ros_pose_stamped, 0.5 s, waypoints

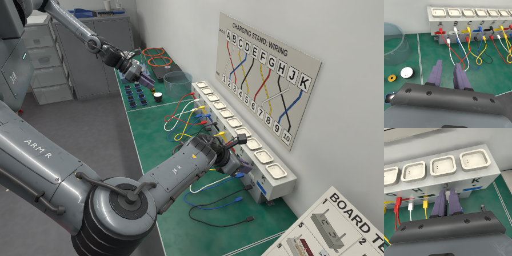R 652 -215 125, 76 1 -65, 1 -100 0, 12. L 463 352 186, 72 -25 -64, -33 -94 0, 30. Base. Camera 294 -663 713, 27 74 -61, 94 -34 1
right_pose: {position: {x: 0.6520, y: -0.2153, z: 0.1254}, orientation: {x: -0.907, y: -0.006, z: -0.420, w: 0.001}}
right_gripper: {position: 0.0115}
left_pose: {position: {x: 0.4631, y: 0.3518, z: 0.1863}, orientation: {x: 0.893, y: -0.153, z: 0.417, w: 0.071}}
left_gripper: {position: 0.0300}
base: {forward: 0.0000, left: 0.0000, turn_left: 0.000}

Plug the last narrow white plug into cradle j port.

right_pose: {position: {x: 0.6691, y: -0.2155, z: 0.1269}, orientation: {x: -0.906, y: -0.011, z: -0.423, w: 0.008}}
right_gripper: {position: 0.0000}
left_pose: {position: {x: 0.4640, y: 0.3522, z: 0.1869}, orientation: {x: 0.894, y: -0.151, z: 0.417, w: 0.069}}
left_gripper: {position: 0.0303}
base: {forward: 0.0001, left: 0.0000, turn_left: 0.000}
